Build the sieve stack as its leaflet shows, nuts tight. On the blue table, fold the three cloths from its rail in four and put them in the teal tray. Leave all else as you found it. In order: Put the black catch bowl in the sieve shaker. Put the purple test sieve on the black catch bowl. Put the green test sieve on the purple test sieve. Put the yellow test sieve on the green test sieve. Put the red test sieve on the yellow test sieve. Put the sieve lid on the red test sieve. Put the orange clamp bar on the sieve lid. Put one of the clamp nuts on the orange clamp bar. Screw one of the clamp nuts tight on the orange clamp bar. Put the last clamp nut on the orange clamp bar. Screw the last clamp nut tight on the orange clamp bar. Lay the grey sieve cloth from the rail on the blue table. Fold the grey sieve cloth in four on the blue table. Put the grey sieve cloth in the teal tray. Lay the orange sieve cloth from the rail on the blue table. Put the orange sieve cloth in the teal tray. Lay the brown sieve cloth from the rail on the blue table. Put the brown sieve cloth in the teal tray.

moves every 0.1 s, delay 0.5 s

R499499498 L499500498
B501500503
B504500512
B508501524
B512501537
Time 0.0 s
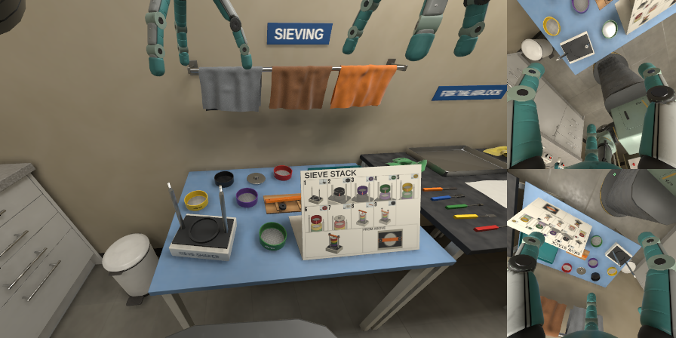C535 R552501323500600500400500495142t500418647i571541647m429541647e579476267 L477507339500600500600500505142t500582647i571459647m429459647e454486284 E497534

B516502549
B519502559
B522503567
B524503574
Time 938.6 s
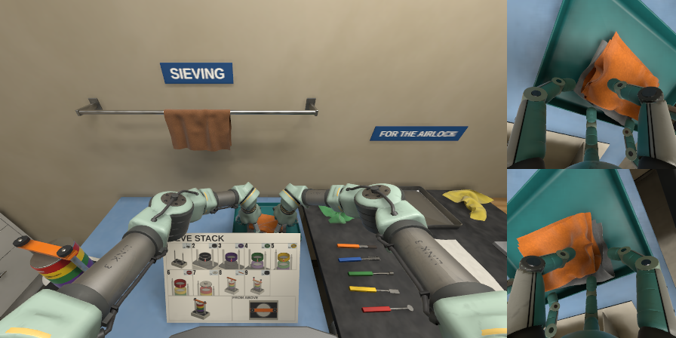C537 R532672379495597523547523415057t500463647i532518647m468518647e573578318 L498671380507597523553477582058t500537647i532482647m468481647e452584318 E500536

R504475498503505499500 L495474499502493500500
R504471499503505499500 L495472498502493500500
R505469499502505499500 L494469499503493501500e494477504
R506466499502505500500 L493466499503493501500e493476504
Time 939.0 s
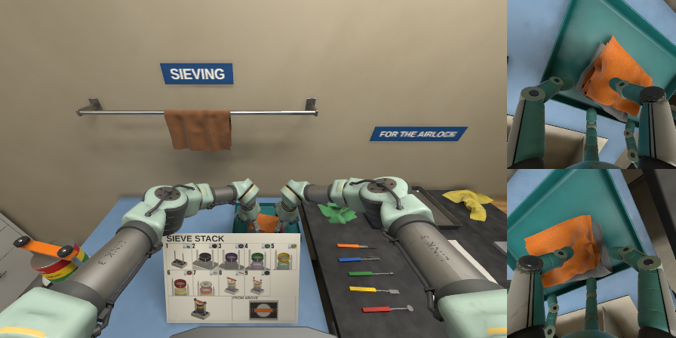C537 R533667379495597524545523414062t500461647i534520647m466519647e575573318 L498667380506597524551476583062t500539647i533481647m466480647e449580319 E500536

R506465499502505500500 L493464499502493500500e494475504
R506466499502505500500 L493467499502494500500
R504470499502504499500 L494470500502495500500
R504476499501503499500 L495476499501496500500
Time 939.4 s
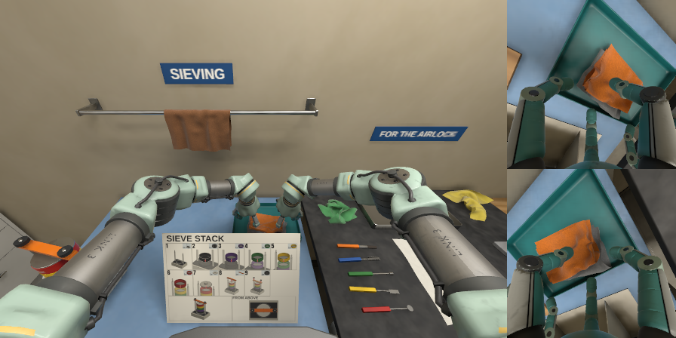C537 R535658380497596527540526412062t500461647i534520647m466519647e578566318 L496658380504596527544474586062t500539647i533481647m466480647e445573321 E500536

R503482499501502499500 L496481499501497500500
R502488499
L499494499
hold
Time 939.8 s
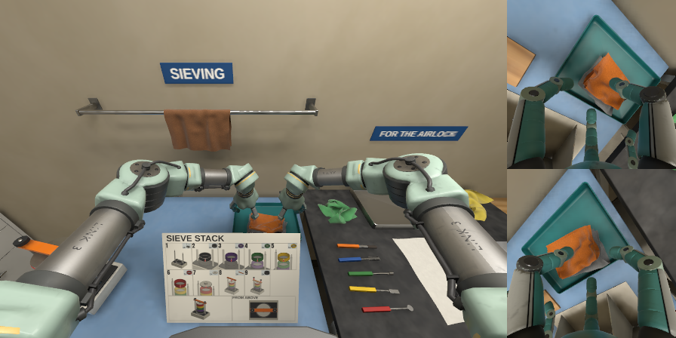C537 R537647380499595530535528411062t500461647i534520647m466519647e582557318 L494646381501595530537472588062t500539647i533481647m466480647e441563322 E500536

hold
hold
hold
hold
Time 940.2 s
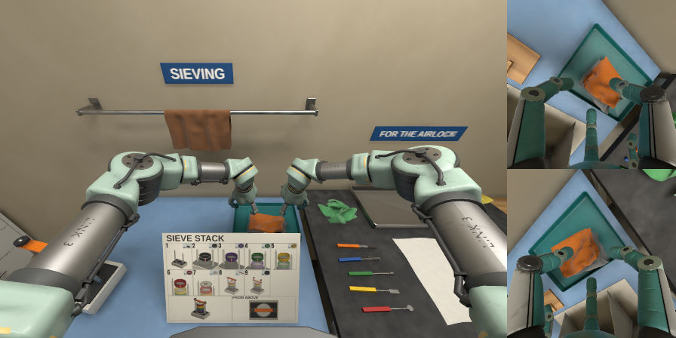C537 R538642380501595531534529410062t500461647i534520647m466519647e583554318 L493642381501595531535471589062t500539647i533481647m466480647e440560322 E500536

L500499500
hold
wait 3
R499492499501501501500 L499493498501499500500
R499485499502502501500 L499486498501498499500
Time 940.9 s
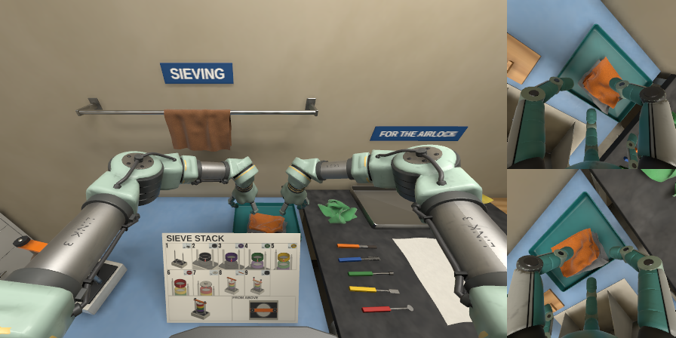C537 R538642380500595530534529410062t500461647i534520647m466519647e583554318 L493642381500595531535471589062t500539647i533481647m466480647e440560322 E500536

R499475499503503501500 L498476498503497499500
R499469498503503501500 L498468498503496498500
R499460499504504502500 L497459498504495498500
R498452500505505502500 L497452499505494498500
R497447500506506502500 L496448500506493498500
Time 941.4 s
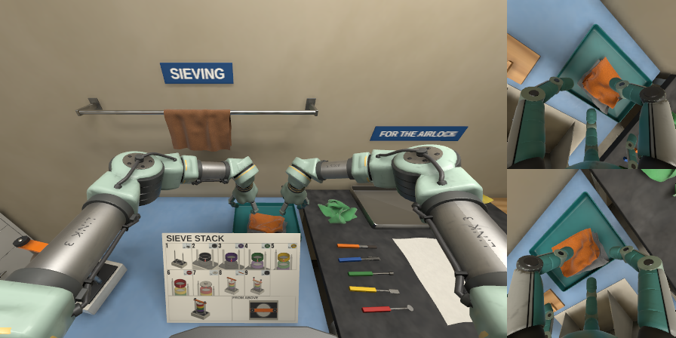C537 R538641380500595531533530410062t500461647i534520647m466519647e584553317 L493640381500595532534470589062t500539647i533481647m466480647e440559322 E500536

R496445500506506502500t500501500i499499500m501499500 L495446500506493497500t500499500i499500500m501501500
R496445500506506503500 L494446500505493497500
R496445501506506503500 L494446500505494497500
R495446501506506502500 L494446500505494498500
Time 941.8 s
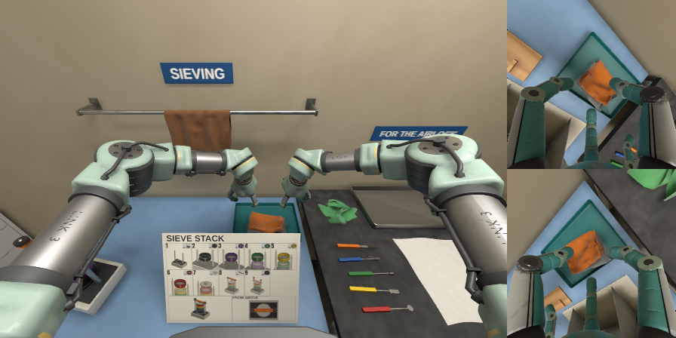C537 R538628381500593536528534410062t500461647i534520647m466519647e586545316 L492628381501593536529465589062t500539647i533481647m466480647e437551321 E500536

R495446501506506502500t500501500e495471493 L494446500506494498500t500499500i499501500m501500500
R494445501506505502500 L493445501506494497500
R493445501506504503500i498499499m502499499 L493445501506495497500t500499500
R492445502506504503500i499500500m501500500 L492445501506495497500
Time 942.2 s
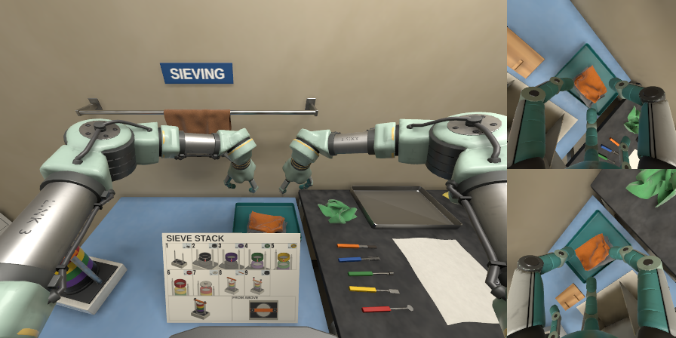C537 R537610382500590543520542411060t500462647i533519647m467519647e589535313 L491609382501591542520458589060t500538647i533481647m467481647e433540320 E500536

R492445503506504503500t500501500i498499500m502499500 L491445502506496498500t500498500i499501500m501501500
R491445503506504503500i499500500m501500500 L490445502507496498500t500499500
R489445503506504502500t500502500i498499500m501499500 L489445503507496498500t500499500
R488444503507504502500t500501500i500499500 L488445503507496497500
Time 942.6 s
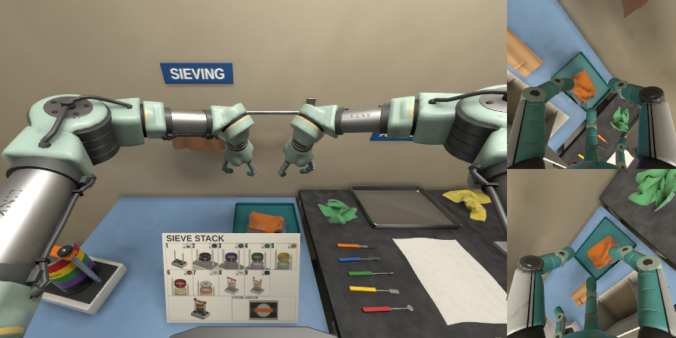C537 R535591383500587549513549414059t500463647i532519647m468519647e588524309 L489591383500587549512452587058t500537647i532481647m468481647e430529316 E500536

R487445503507504502500i500499500 L488445503506496497500
R488450503506504503500i501500500 L488450502505496498500
R489458503505503503500i500501500 L490457502505497499500m501500500
R493467502504503502500 L492467502504498499500
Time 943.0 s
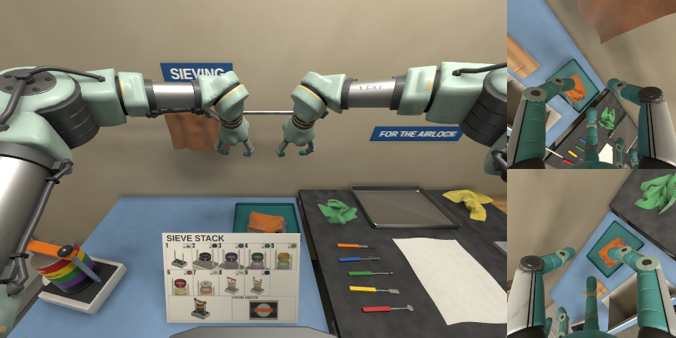C537 R532572385499583555507555417056t500464647i531518647m469518647e586516306 L486572385500583555507445583056t500536647i531482647m469482647e427520312 E500536

R495475502 L495476501503498499500
R497484500 L497485500
hold
hold
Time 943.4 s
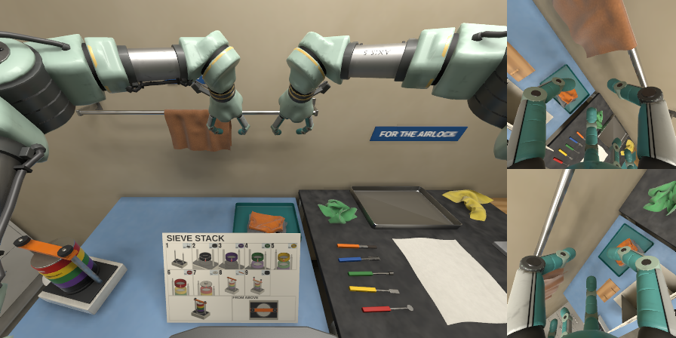C537 R528555386500579561502561421055t500464647i531518647m469517647e582509304 L482555386500579561501439579056t500536647i531482647m469482647e426512308 E500536

hold
hold
hold
hold
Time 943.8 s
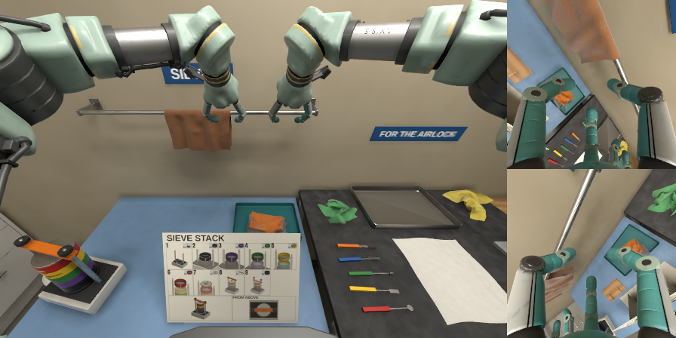C537 R527548387500578563500563422055t500464647i531518647m469517647e579506303 L480549387499578563499437578055t500536647i531482647m469482647e426510306 E500536

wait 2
B500503500
B500511500
L499499498 B500524500
B501537500
B501547501
R489498499 B501555501
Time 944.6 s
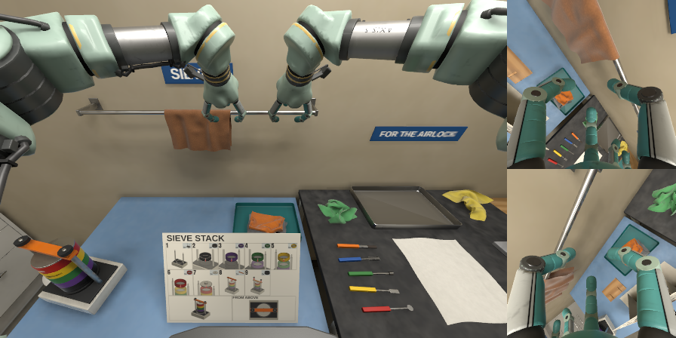C537 R526548387500578563500563422055t500464647i531518647m469517647e579506303 L480548387499578563499437578055t500536647i531482647m469482647e425509306 E500536

B501560501
B501561500
B501558501
B500553501
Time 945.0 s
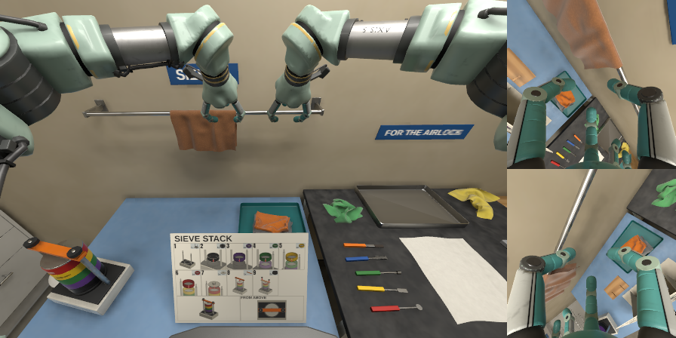C537 R525548387500578563500563422055t500464647i531518647m469517647e575506303 L479548387499578563500437578055t500536647i531482647m469482647e421510306 E500536

B500545501
B500535500
B501523500
B501511500
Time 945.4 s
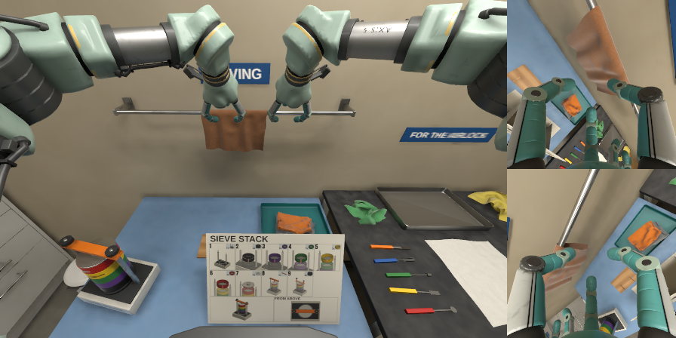C537 R527548387500578563500563422055t500464647i531518647m469517647e581506303 L481549387500578563499437578055t500536647i531482647m469482647e427509306 E500536

hold
hold
hold
hold
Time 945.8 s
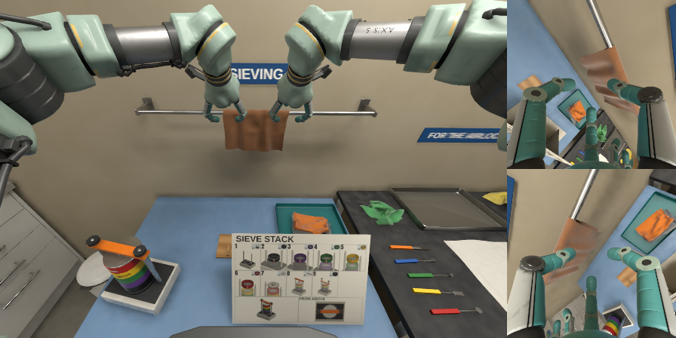C537 R527548387501578563500563422055t500464647i531518647m469517647e582506303 L481549387500578563499437578055t500536647i531482647m469482647e428509307 E500536

L494498498
hold
hold
hold
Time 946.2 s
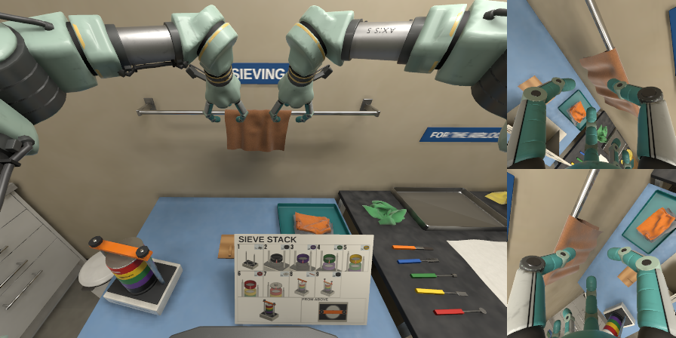C537 R527549387500578563500563422055t500464647i531518647m469517647e579506302 L481549387499578563500437578055t500536647i531482647m469482647e425509306 E500536

hold
hold
hold
R500499503 L500499503
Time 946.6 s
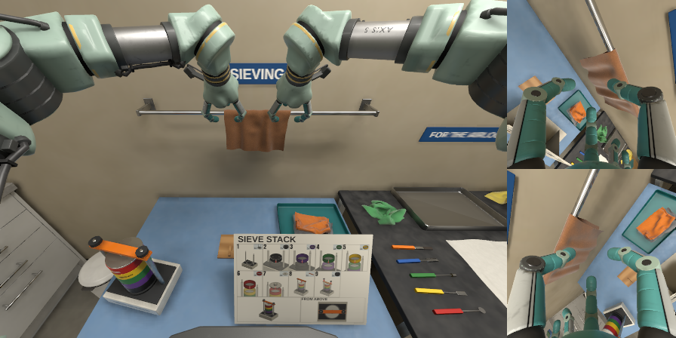C537 R526548387500578563500563422055t500464647i531518647m469517647e580506303 L480548387499578563499437578055t500536647i531482647m469482647e426509306 E500536

R500499509 L499499509
R501499516 L500499517
R502499521 L501499522
R504499526 L503499527
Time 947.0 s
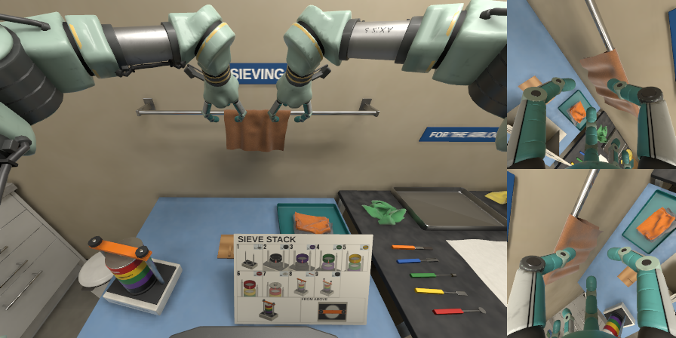C537 R526548387500578563500563422055t500464647i531518647m469517647e579506303 L480549387499578563499437578055t500536647i531482647m469482647e425509306 E500536

R504499529 L503499530501501500500
R504500528 L503499528
R502500524 L501499525
R501502519 L501501519
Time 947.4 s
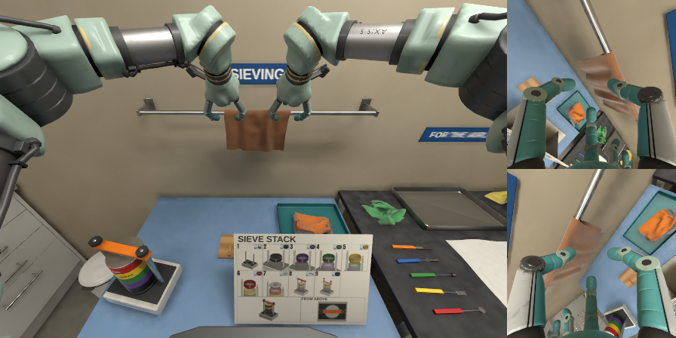C537 R527549392500578563500563422055t500464647i531518647m469517647e577508305 L481549392499578563499437578055t500536647i531482647m469482647e429511308 E500536

R500504515 L500504515
R500508512 L500507511
R500511510 L500511510
R500512508 L500513509
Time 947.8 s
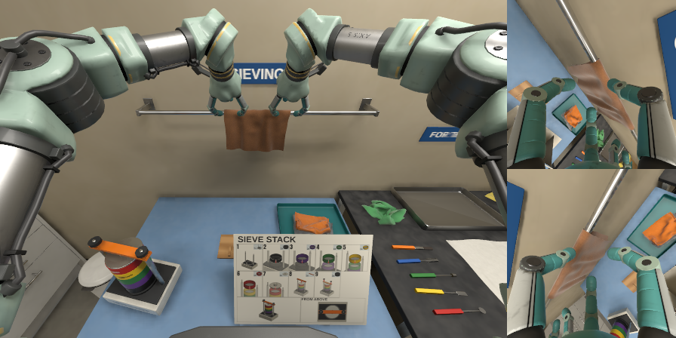C537 R528549402500578562500562422055t500464647i531518647m469517647e570512309 L482549402500578563500437578055t500536647i531482647m469482647e437515311 E500536

R500513507t500501500i499499500m501499500 L499513508t500499500i499501500m501501500
R500511507m501500500 L500511507
R500510506m501500500 L500509505i499500500
R500508505t500505499i495497499m505497499 L500508505t500495499i495503499m505503499
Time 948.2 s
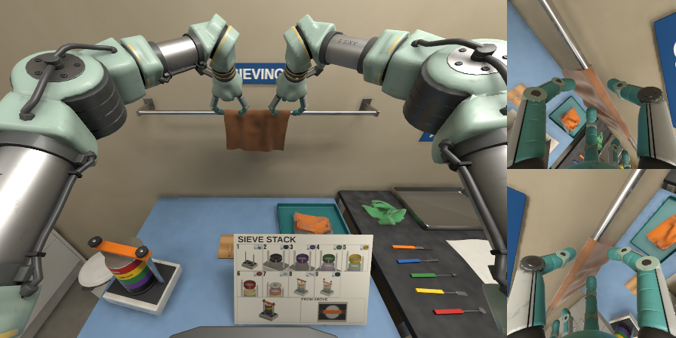C537 R528551408500578563500563422055t500464647i531518647m469517647e566516311 L482551408500578563500437578055t500536647i531482647m469482647e442518314 E500536

R500507504t500502500i498499500m502499500 L499508504t500498500i498501500m502501500
R500506503t500503499i496497499m504498499 L499506503t500496499i496502499m504502499
R500504502t500499500i501500500m499501500 L499504501t500501500i500500501m499500500
Lt500501500
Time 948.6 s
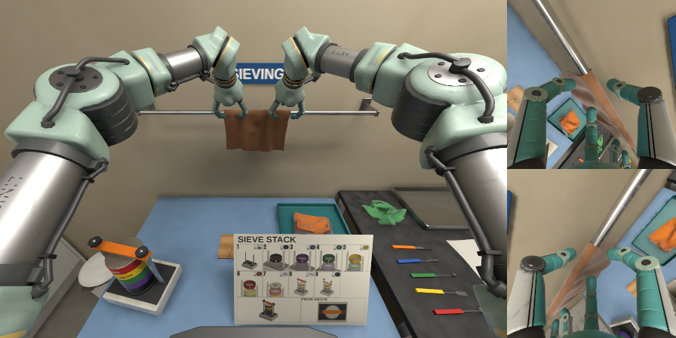C537 R528556411500578563500563422053t500465647i530517647m470517647e565519313 L482556411500578563500437578053t500535647i530483647m470483647e444522315 E500536

L500500498i501499500
R500499497
Rt500501500i499500500m501499500 Lt500499500i498501499m501500500
Rt500504499i494497499m505497499 Lt500496499i493504498m505503499
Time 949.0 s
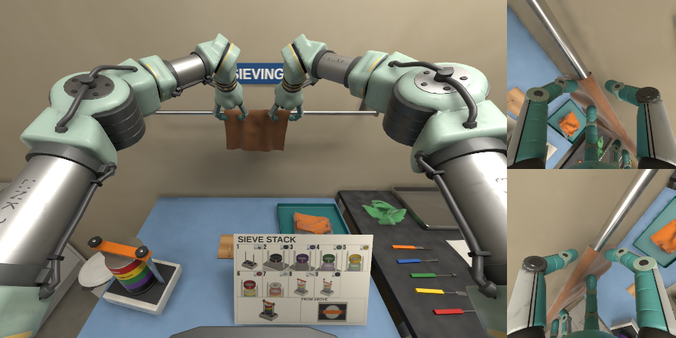C537 R528559413500578563500563422046t500468646i527515646m473515646e563521314 L482558413500578563500437578046t500531646i527484646m473485646e445524316 E500536

Rt500500501i499500500m500499500 Lt500499500i499501500m501500500
Rt500503499i495497499m504498499 Lt500496499i496502499m504502499
Rt500501501i500500501m500500501 Lt500499501i501499501m500500501
Rt500502500i498498500m502499500 Lt500498500i498502500m503502500
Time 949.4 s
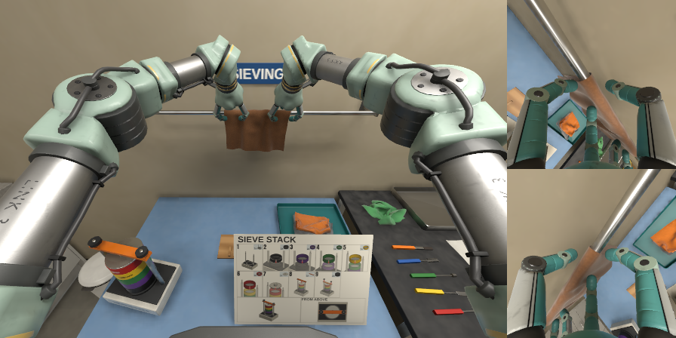C537 R528559413500578563500563422049t500468646i528516646m472516646e563522314 L482559414500578563500437578048t500532646i528484646m472484646e445524316 E500536

Ri502501501m499500501 Lt500501501i502499501m499499501
hold
Rt500501500i499500500m501500500 Lt500499500i499500500m501501500
Rt500504499i494497498m506497498 Lt500495498i494503498m506504498
Rt500501500i499499500m501500500 Lt500498500i499501500m501501500
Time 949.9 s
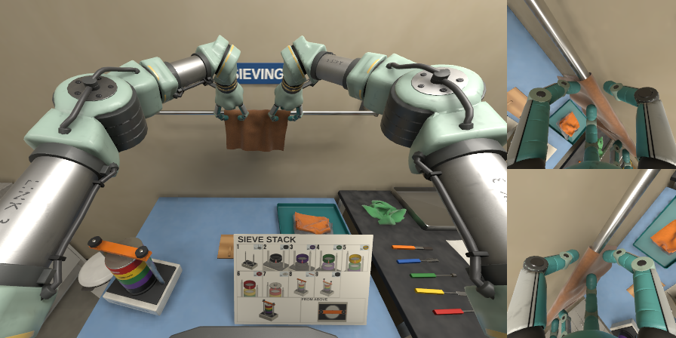C537 R528559413500578563500563422041t500471646i524514646m475514646e563522314 L482559414500578563500437578040t500529646i524486646m476486646e445524316 E500536

Rt500503499i496497499m504497499 Lt500496499i496503499m504502499
Rt500501501i501500501m500500501 Lt500501501i500500501m500500501
Rt500502499i497499499m502499499 Lt500497499i496503499m505503499
Rt500505499i493496498m506496498 Lt500501501i502499501m498499501
Rt500506498m507496497
Lt500501500i500499500m500500501
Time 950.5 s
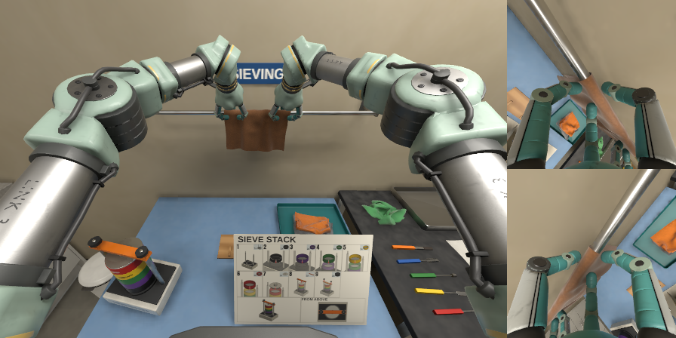C537 R528559413500578563500563422036t500473646i522512646m478513646e563522314 L482559414500578563500437578034t500526646i522488646m478488646e445524316 E500536

Rt500505498i496498498m504498499 Lt500496498i495503498m506503498
Rt500505499i497498499 Lt500499500i499500500m501501500
Lt500496499i497502499m504502498
Rt500506499 Lt500495499i495503498m505503498
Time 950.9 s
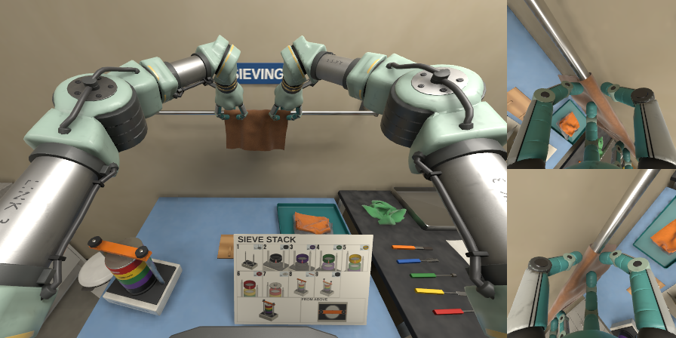C537 R528559413500578563500563422025t500476646i516509644m483510644e563522314 L482559414500578563500437578034t500526646i521488646m479488646e445524316 E500536

Ri498498499m502499500 Li494504498
Rt500507498i497498499 Lt500495498m504503498
Rm503498500 Lt500495498i497502499
Ri497497499 Lm503502499
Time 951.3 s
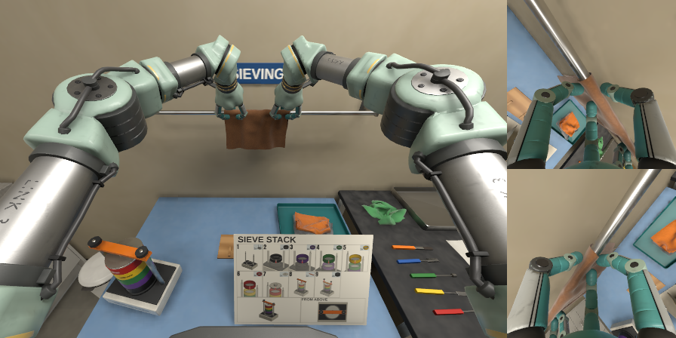C537 R528559413500578563500563422021t500477646i514509644m486508643e563521314 L482559414500578563500437578028t500523646i519489645m482490646e445524316 E500536

Rt500507498m503498499
Rt500508498
Lt500494498
Ri497497499 L499500497i498502499
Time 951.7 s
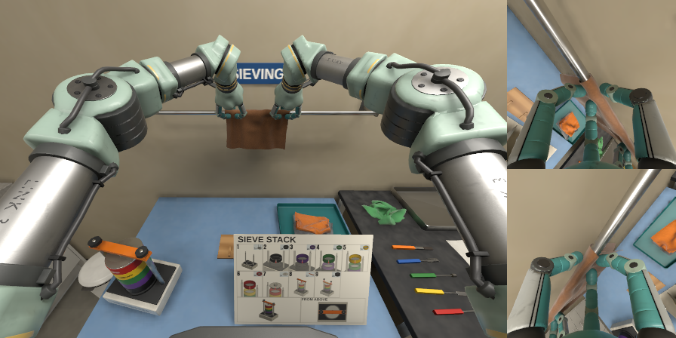C537 R528559413500578563500563422020t500477646i513509644m486508644e563521314 L482559414500578563500437578021t500522645i514491644m486491644e445524316 E500536

Rt500509497m503497499
hold
Lm501502499
Rm504497498
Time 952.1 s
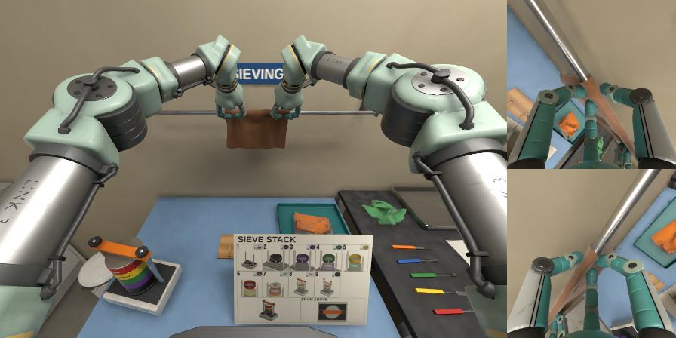C537 R528559413500578563500563422020t500477647i512509644m487508644e563521314 L482558414500577563500437577020t500522645i514491644m488491644e445524316 E500536

Ri497496498
hold
hold
hold
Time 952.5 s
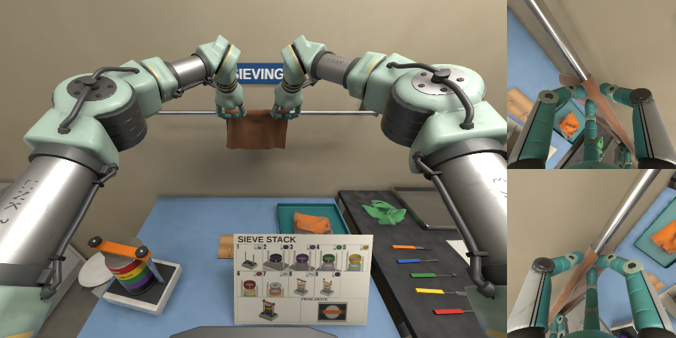C537 R528558413500578563500563422019t500477647i512509644m487508645e563521314 L482558414500577563500437577019t500522646i513491644m488491644e445524316 E500536

hold
hold
hold
hold
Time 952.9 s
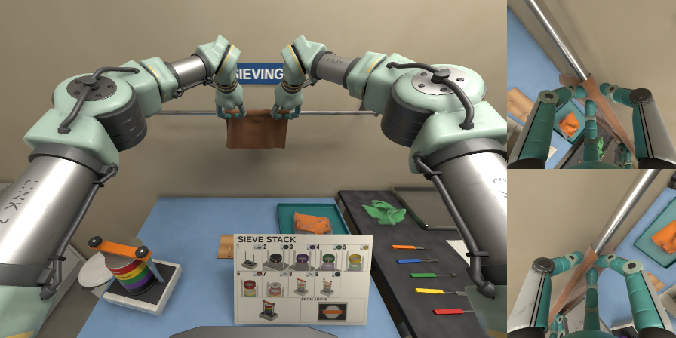C537 R528559413500578563500563422019t500477647i511508644m487508645e563521314 L482559414500577563500437577019t500522646i513491644m488491643e445524316 E500536

hold
hold
hold
hold
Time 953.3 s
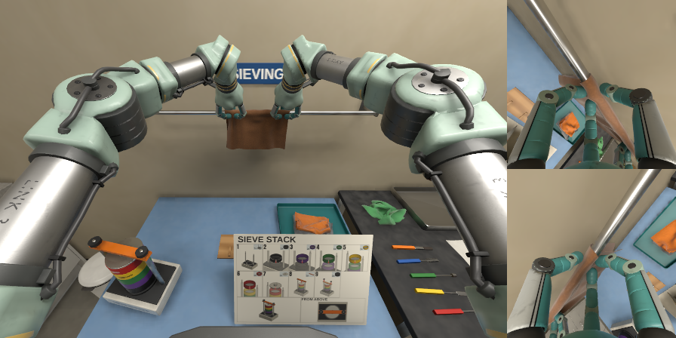C537 R528559413500578563500563422019t500477647i511508644m487508645e563521314 L482559414500577563500437577019t500522646i513491643m488491643e445524316 E500536

hold
hold
hold
hold
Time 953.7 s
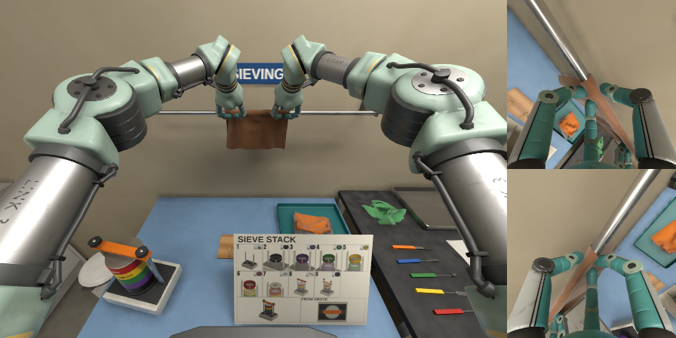C537 R528559413500578563500563422019t500477647i511508644m487508645e563521314 L482559414500577563500437577019t500522646i513491643m488491643e445524316 E500536

hold
hold
hold
hold
hold
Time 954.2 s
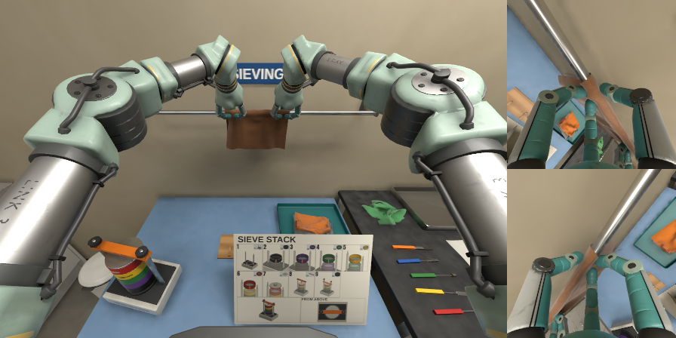C537 R528559413500578563500563422019t500477647i511508644m487508645e563521314 L482559414500577563500437577019t500522646i513491643m488492643e445524316 E500536

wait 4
Rt500511496i496496497m505496497 Lt500492498i497503499m502503499
R500500496t500513495i492494496m508494496 L500499496t500490496i494505497m505505497
R500499496m509494495 L500498496t500489496i494505497m506505497
Ri493494496 L500498496i494505497m506505497
R499498495t500514494 L500497495t500488496
R499497495 L500497495
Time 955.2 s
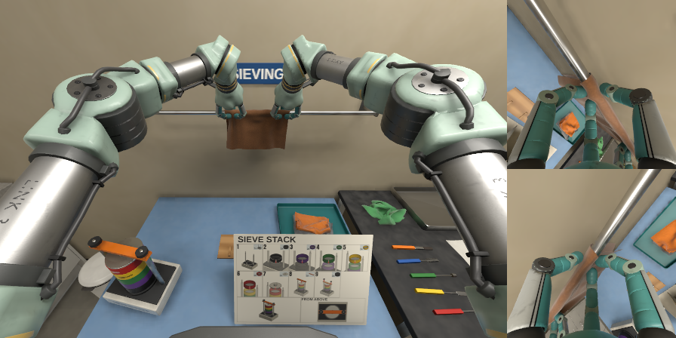C537 R528558413500578563500563422019t500477647i511508644m487508645e563521314 L482559414500577563500437577019t500522646i512491643m488492643e445524316 E500536

L500497495m505505497
R499497495 L500497496t500488495i496505497m505505497
R500497496 L500497496
R500497496m503496498 L500497497i496504498
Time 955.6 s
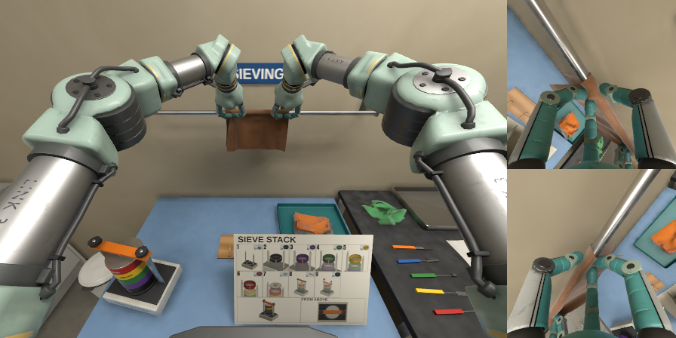C537 R528558413500578563500563422016t500477647i509508644m489508644e563521314 L482558413500578563500437578015t500522646i509492643m490492643e445524316 E500536

R500498497 L500497497
R500498498t500506498i501498500m499498500 L500497497t500490496i496504498
Rt500500501i503501502m497501502 L500498499m505504498
R499499500t500501500i502500501m498500501 L500498500i496502498
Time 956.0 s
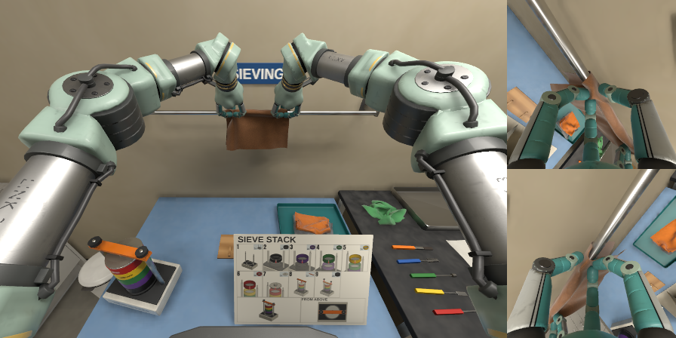C537 R528557413500578563500563422010t500479646i506507642m493506642e563520314 L482557413500578563500437578012t500520646i508493642m492493642e445523316 E500536

R499498499t500501500i501500501m499500501 L500497500t500496499i495503498m506503498
R500497500t500503500i499499500m501499500 L500497499
R500497500t500503499i498498499m502498499 L499496499t500496499
R500497500t500504499i496496498m504497498 L499496500t500495498i494504497m506504497
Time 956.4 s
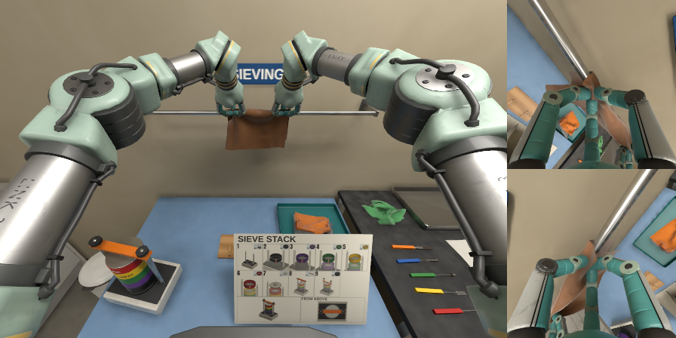C537 R528556413500578563500563422006t500486644i507505642m492505642e563520314 L482556413500578563500437578004t500512643i508496642m492496642e446523316 E500536

R500497499t500505498i495495497m505495497 L499496500i493504497
R500497499t500505498i494495497m506495497 Lm507504496
Rt500506498i495495497 L499497499t500495498
Rm505495497
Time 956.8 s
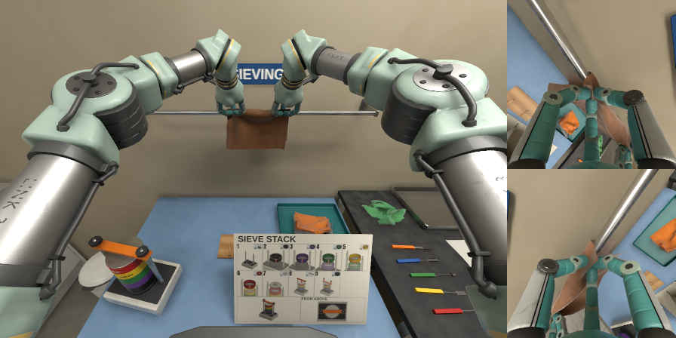C537 R528556413500578563500563422006t500487644i507506643m492506643e562520314 L483556413500578563500437578004t500511644i508495642m492495643e446523316 E500536

R499498499i495495497m506495497
Rt500506497 L499498498m508505496
Ri494494497 Li493505496
R500498498t500507497m506494496 Lt500494497
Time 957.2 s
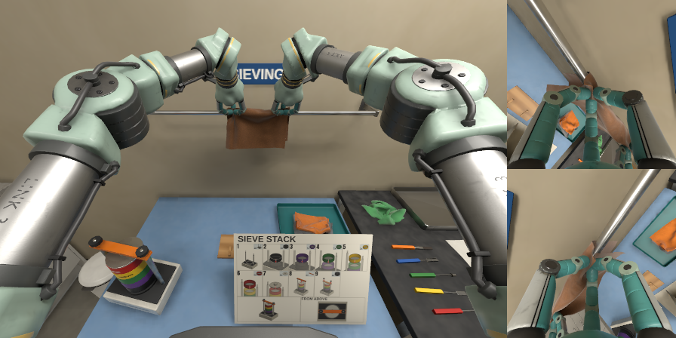C537 R528555413500578563500563422002t500488644i505505642m494505643e562520314 L483555413500578563500437578004t500511644i508495643m492495643e447523316 E500536

Li492504496
Rm507494496 L499498498
Ri493494496
R500498498 L499498497
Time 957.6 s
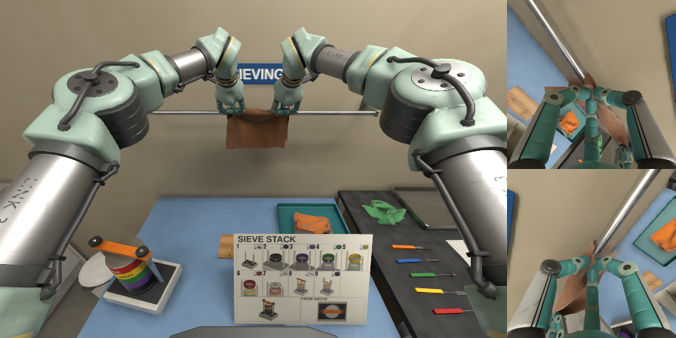C537 R528555413500578563500563422002t500489644i505505643m494505643e562520314 L483555413500578563500437578003t500511644i508495643m493496643e447522316 E500536

R500497497t500508496 L499498497
Rm508494495 L500497496
R501496496 L500496496
R501495495i493494495 L500495494
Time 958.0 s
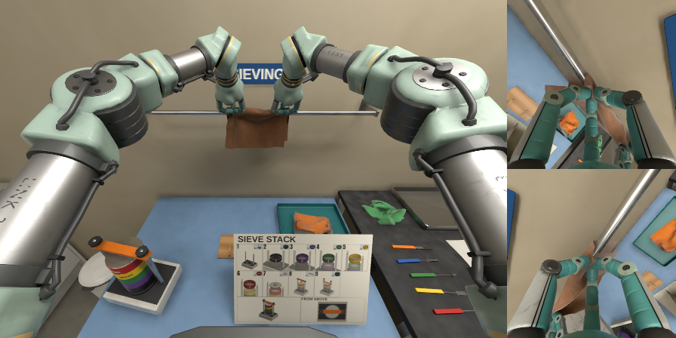C537 R528555413500578563500563422001t500489645i505505643m494505644e562520314 L483554413500578563500437578003t500511644i508495643m493496643e447522316 E500536

R501494494 L499495494i492504496
R500494493 L500495493
hold
L500497496
